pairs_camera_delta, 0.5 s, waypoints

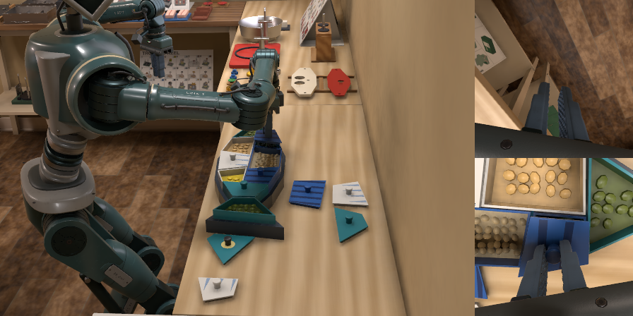R 85 -75 1810, 4 89 45, -17 -44 88, 16. L -247 -269 2026, 4 89 46, -69 -31 66, 12. Base. Camera 847, -4 -89 -45

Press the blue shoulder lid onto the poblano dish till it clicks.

R: position x=+0 y=+4 z=+4 rotation rx=+0.1 ry=+0.0 rz=+0.0 grip=-16 | L: position x=+0 y=-1 z=+0 rotation rx=-0.5 ry=+0.1 rz=-0.1 | base forward=+0 left=+0 turn_left=+0.0
